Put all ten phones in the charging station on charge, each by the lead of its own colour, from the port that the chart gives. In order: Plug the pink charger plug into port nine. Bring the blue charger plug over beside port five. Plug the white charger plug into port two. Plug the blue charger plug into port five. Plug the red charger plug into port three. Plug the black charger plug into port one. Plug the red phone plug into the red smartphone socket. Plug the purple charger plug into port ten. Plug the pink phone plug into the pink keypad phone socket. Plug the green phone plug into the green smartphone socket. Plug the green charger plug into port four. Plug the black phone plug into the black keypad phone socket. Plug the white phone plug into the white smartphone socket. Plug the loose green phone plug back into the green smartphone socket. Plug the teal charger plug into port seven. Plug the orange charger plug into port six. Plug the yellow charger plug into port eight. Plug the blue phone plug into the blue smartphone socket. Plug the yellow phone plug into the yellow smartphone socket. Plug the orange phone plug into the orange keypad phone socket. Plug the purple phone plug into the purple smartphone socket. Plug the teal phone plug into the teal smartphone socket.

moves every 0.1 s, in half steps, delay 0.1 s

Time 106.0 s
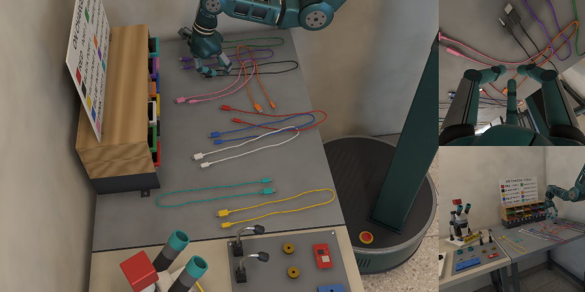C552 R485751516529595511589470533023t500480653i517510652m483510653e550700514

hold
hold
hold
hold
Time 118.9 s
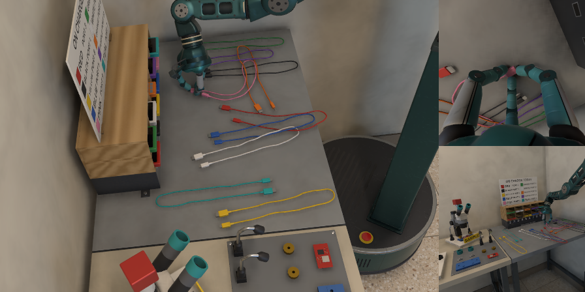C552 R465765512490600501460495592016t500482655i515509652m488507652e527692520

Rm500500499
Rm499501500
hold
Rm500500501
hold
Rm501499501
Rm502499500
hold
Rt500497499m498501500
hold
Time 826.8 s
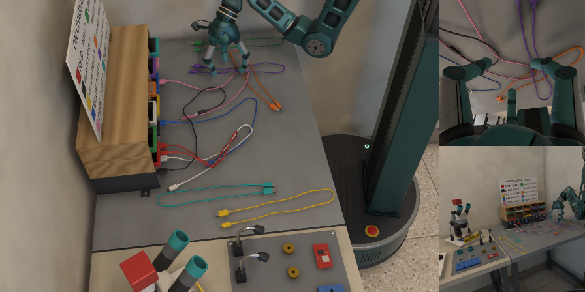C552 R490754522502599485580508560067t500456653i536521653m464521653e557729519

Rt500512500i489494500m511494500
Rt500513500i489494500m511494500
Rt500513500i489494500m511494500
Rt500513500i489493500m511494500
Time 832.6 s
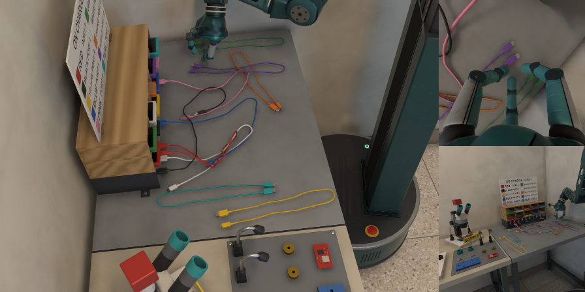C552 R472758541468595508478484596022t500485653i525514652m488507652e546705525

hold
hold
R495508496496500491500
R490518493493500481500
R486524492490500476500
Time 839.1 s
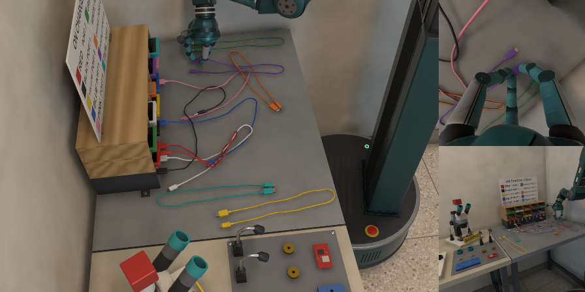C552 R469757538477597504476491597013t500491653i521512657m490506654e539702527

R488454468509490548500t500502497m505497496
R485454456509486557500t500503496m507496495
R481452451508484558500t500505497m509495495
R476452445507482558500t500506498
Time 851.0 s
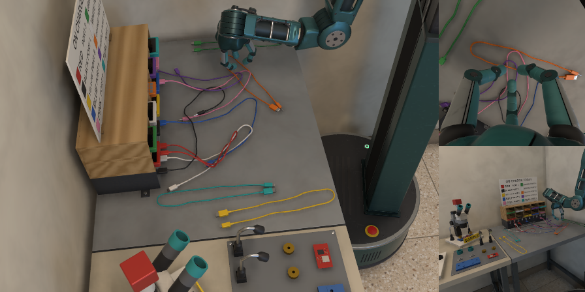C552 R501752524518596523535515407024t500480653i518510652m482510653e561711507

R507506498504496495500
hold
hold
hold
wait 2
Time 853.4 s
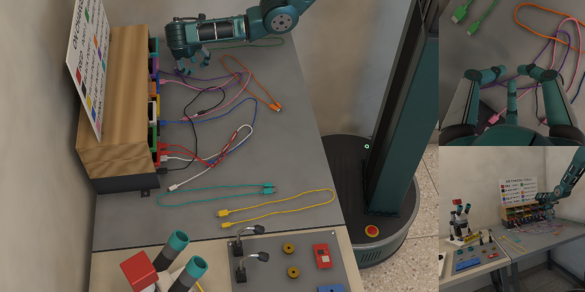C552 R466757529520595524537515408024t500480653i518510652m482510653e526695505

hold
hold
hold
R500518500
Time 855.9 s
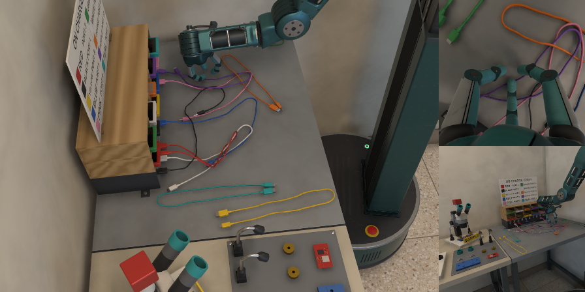C552 R477765529519595524536515408024t500480653i518510652m483510652e537703506

R541502503
R543502502
R543502502
R543504504
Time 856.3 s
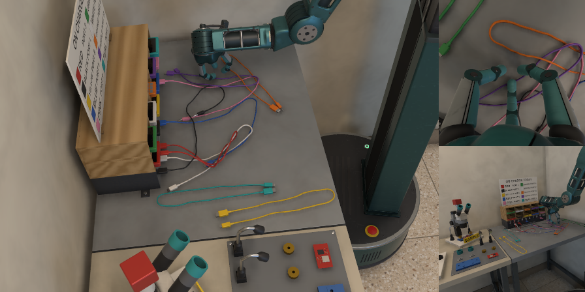C552 R484765530519595524536515408024t500480653i518510652m482510653e546707507

R543504504
R543502504
R543502504
R539502503
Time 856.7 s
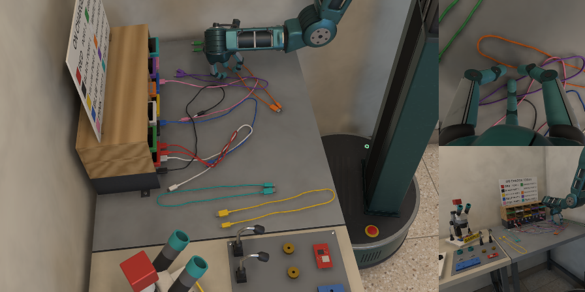C552 R492765530519595524536515408024t500480653i518510652m482510653e554710507

R527500501
R511494499
R502480501
R498466499
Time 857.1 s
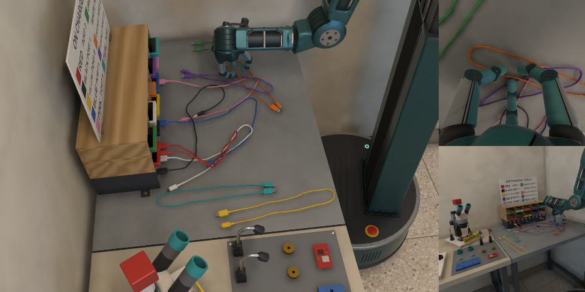C552 R497764531520595524537515408024t500480653i518510652m482510653e558711508

R500454500
R500450500m501500500
R500466500
R500488500
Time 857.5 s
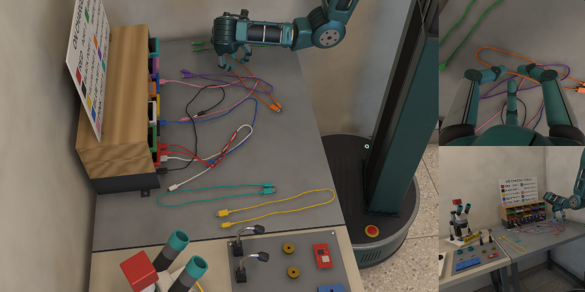C552 R497754531519595524537515408024t500480653i518510652m482510653e557711508

hold
hold
hold
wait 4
R466504503502488501500
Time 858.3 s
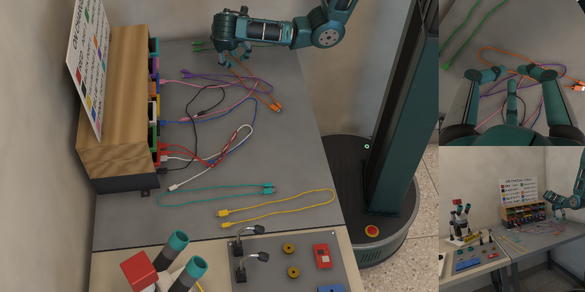C552 R497754531520595524537515408024t500480653i518510652m482510653e557711508

R432508504502476501500
R416510503500470500500
R415512505500470500500
R417510506499470502500
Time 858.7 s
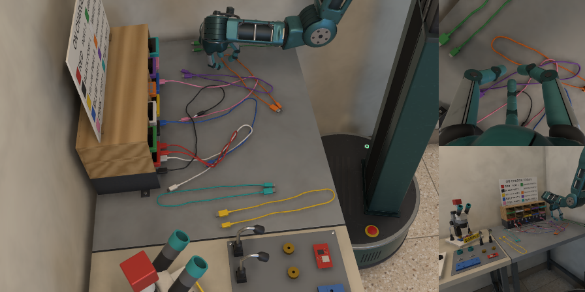C552 R483756531516595527551516416024t500480653i518510652m482510653e547707507

R419510506499470502500
R418510504499468502500
R422512503499472502500
R449520502501482502500
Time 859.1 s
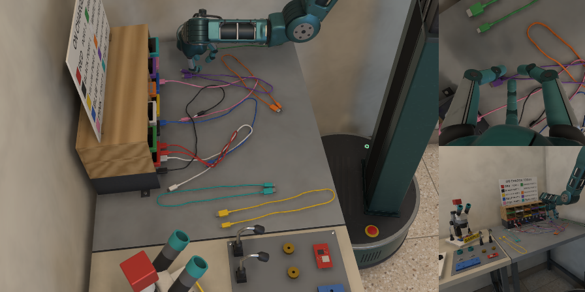C552 R466758532510595530569515429024t500480653i518510652m482510653e537702507

R481528501
R500524500499498502500
R502514501
R502508501
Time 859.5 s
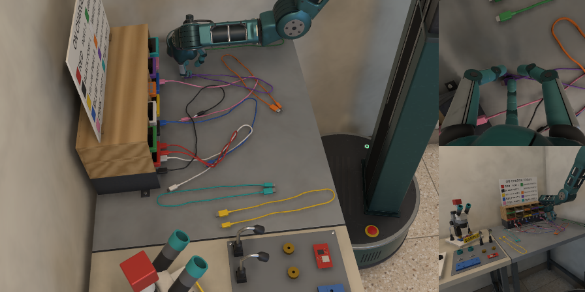C552 R461763533508595531572516433024t500480653i518510652m483510653e535701507

hold
R505502491500506500500m499501500
R505502481500510500500m498501500
R507502475500512500500
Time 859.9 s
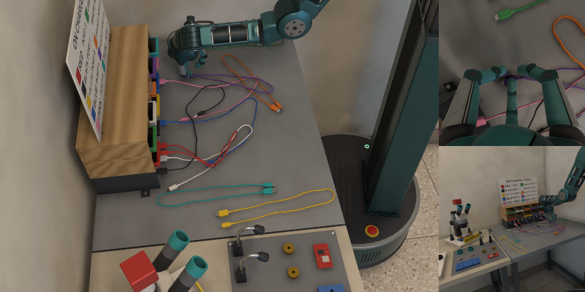C552 R462763532508595530570516431023t500480653i518510652m484509652e535701506

R509500476500512500500m497502501
R507500475500512500500
R507500477500512500500
R504500485500508500500m500500501
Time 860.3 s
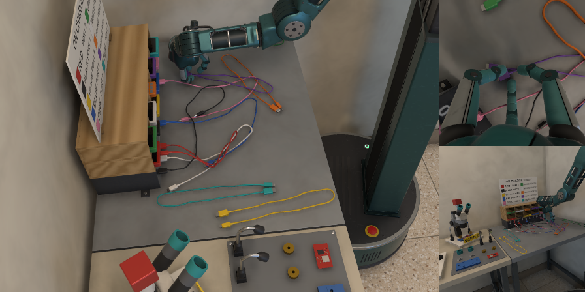C552 R464764526511595530564516425024t500480653i518510652m482510652e533700504

R501498496m501500500
R500494500
R500486500
R500464500
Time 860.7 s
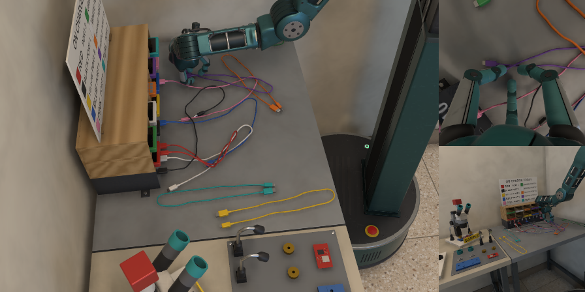C552 R464763525511595529562516423024t500480653i518510652m482510653e533700504

R500448500
R500460500
hold
R500498500501500498500
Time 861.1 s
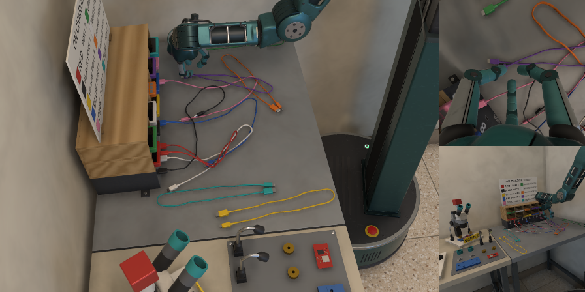C552 R464755525511595529562516423024t500480653i518510652m482510653e534701504

hold
R500500500499502502500t500503500i498499500m503498500
R504504499490514514500t500506500i496498500m505497500
R508508500478526525500i496498500
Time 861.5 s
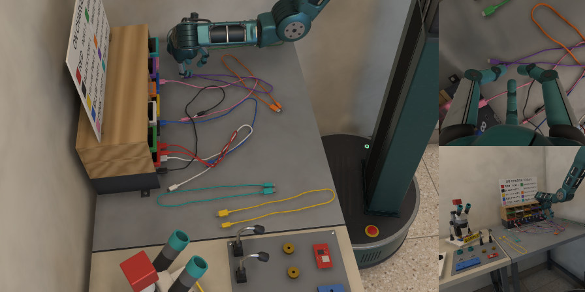C552 R464755525511595528561516422021t500481653i517510652m484509653e535701504

R510506503470536533500t500503498i496498498m504498498
R505502504466542538500t500507496i490494495m509495495
R503500503465546536500t500500501i499499500m501500500
R503502503464548533500t500498502m498501502
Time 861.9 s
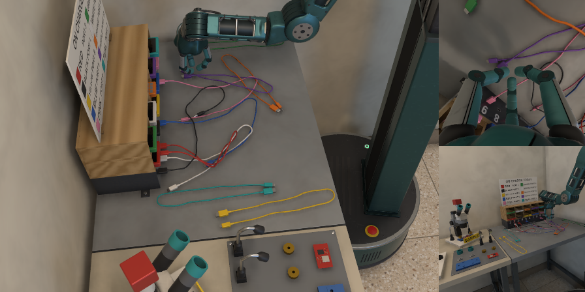C552 R465756525488599503529507405005t500489651i509505650m491505650e543706508

R504502501462550531500
R506502502463550527500
R503500503462552525500
R503502503462554523500
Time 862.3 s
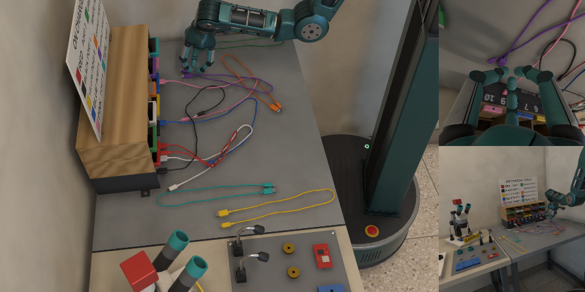C552 R465756524465592486493482402012t500485653i512507652m488507652e550708512

R504502501463554521500
R502502499464554519500
R502502501462554516500
R502502501461556514500
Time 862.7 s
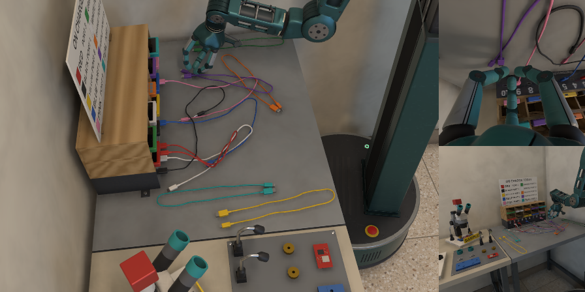C552 R465756524447582480465457417012t500485653i512507652m488507652e555710513

R502502499462556510500
R502502499463556506500
R502502501463558504500
R502502499462558502500
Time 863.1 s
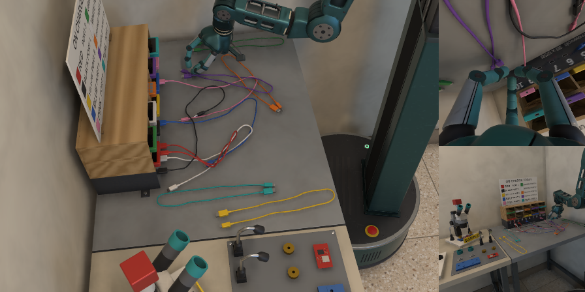C552 R465756524433572485438434458012t500485653i512507652m488507652e558711514

R501500498463558500500
R500500500463558498500
R500500500462558494500
R499500498463556492500
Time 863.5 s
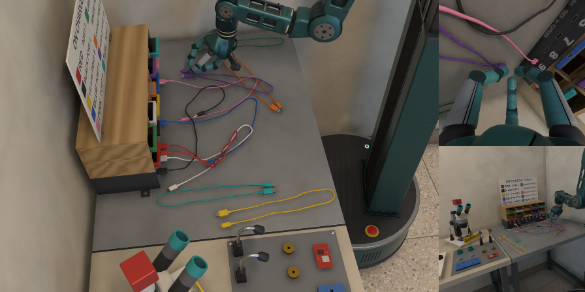C552 R465756524429570494429429500012t500485653i512507652m488507652e558711514

R499500498464556488500
R500500500465556484500
R500500500464556480500
R498500499465554476500
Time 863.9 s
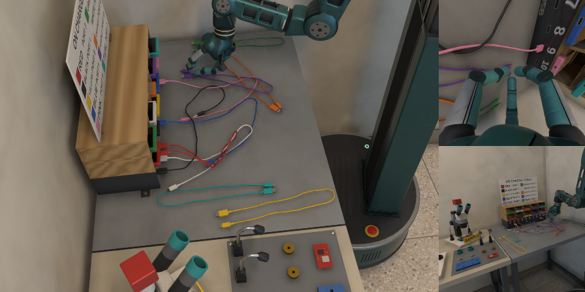C552 R465756524436577504433442547012t500485653i512507652m488507652e553709516

R498498499466552472500
R498500501467550468500
R500504500472544467500
R503506497477536471500
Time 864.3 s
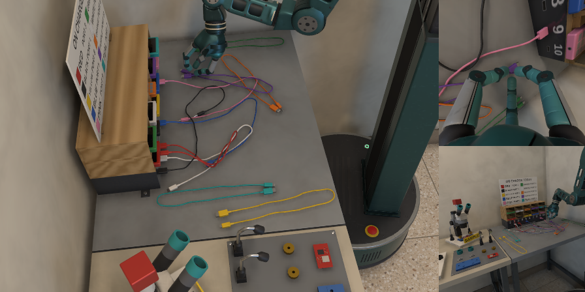C552 R466757524456590504448471581012t500485653i512507652m488507652e544706519

R503504497486520482500
hold
hold
R502500501500500500500i505503500
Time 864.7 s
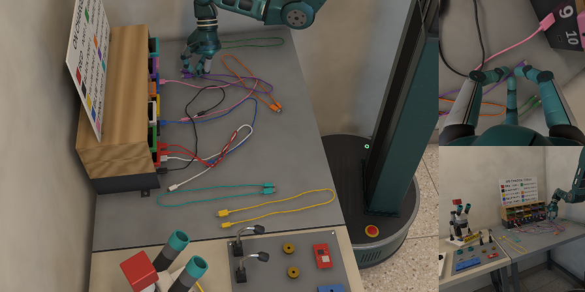C552 R466758523467594502457483588012t500485653i512507652m488507652e541704520

hold
Ri505503499
Ri505503500
Ri506504500
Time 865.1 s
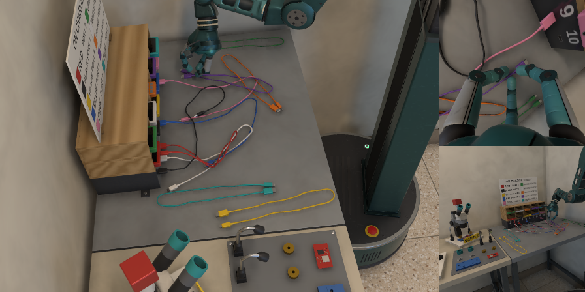C552 R467758524467594502457483589016t500485653i518510651m488507652e541704520

Ri507504501
Ri507504501
hold
hold
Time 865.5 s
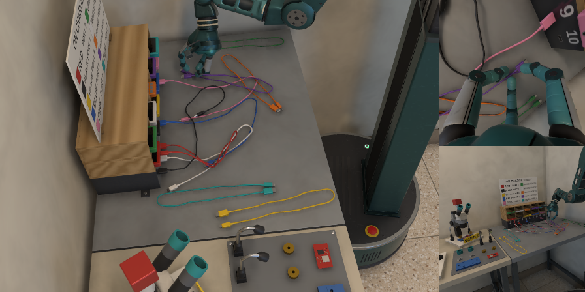C552 R467758523467594502457483589022t500485653i525514652m488507652e541704520

hold
R498506508499496487500
R496514515501490475500
R493516519500488469500
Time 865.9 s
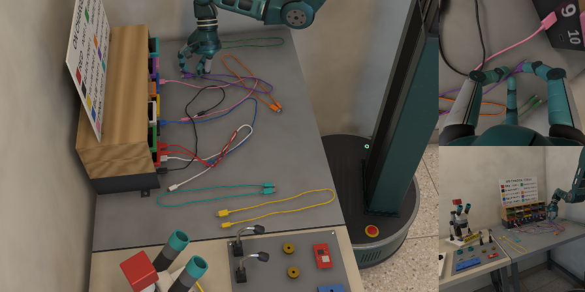C552 R466759525475597501452487587023t500485653i527515653m488507652e536701522

R495516517500488469500
R495514517500488471500
R498514516501488473500
R499510510501492482500
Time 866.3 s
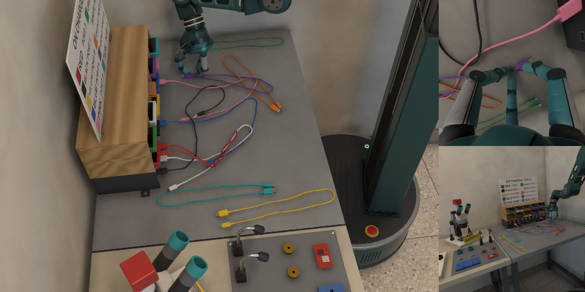C552 R466762528494600500444497583023t500485653i527515653m488507652e520688526

R501508504
R502510501
R502510499
R500506500
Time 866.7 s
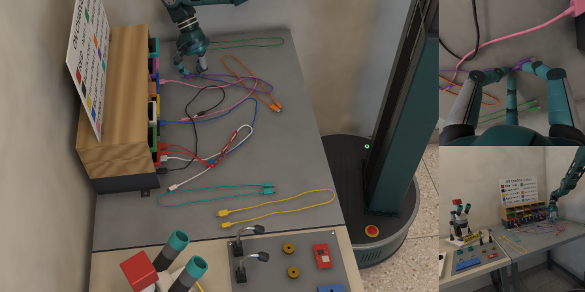C552 R466764529500600500442500582023t500485653i526515652m488507652e516683527

Ri501501501
R502506494501502498500i502501501
R506506487501506498500i504502501
R507504481499508498500i505503502
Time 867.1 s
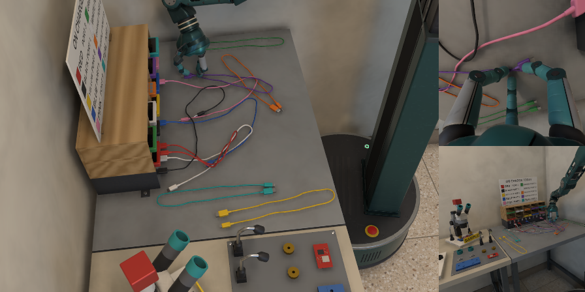C552 R466765529499600500443499582022t500485653i525515652m488507652e516684527

R508504477498510499500i506504502
R508506477500510500500i505503502
R508506479501510498500i504502502
R508506479499508498500
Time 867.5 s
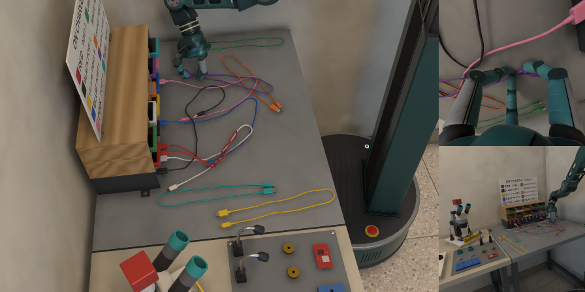C552 R467764525499600500449499586025t500485653i529517653m488507652e520689524

R508506479499508498500
R506502485499508498500
hold
hold
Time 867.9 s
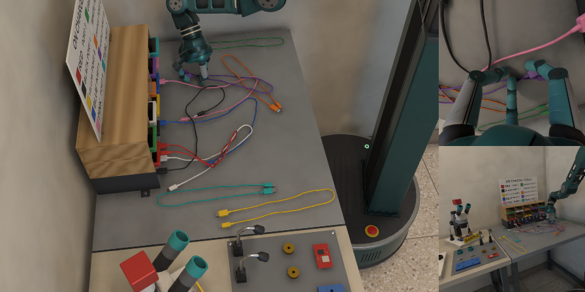C552 R468765521500600500454500589027t500485653i532518654m488507652e522691523

hold
R500500500
hold
hold
